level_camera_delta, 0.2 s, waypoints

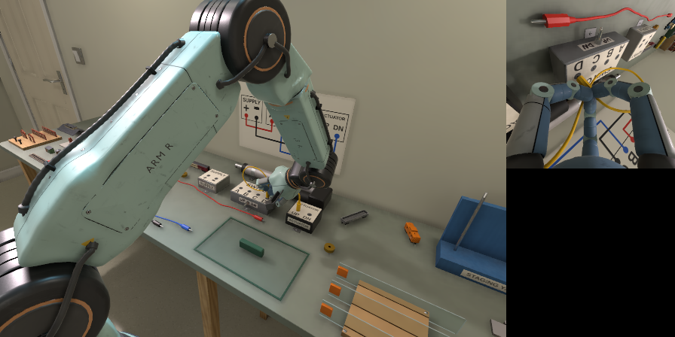R 57 459 680, -39 67 63, -33 -74 59, 0, tips 0 -5 129, 8 5 133, -9 4 133. Base. Camera 1391, 1 49 87, 100 -2 0

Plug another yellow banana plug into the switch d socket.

R499507500500500500501t500509494i481489483m518491484 B500500500
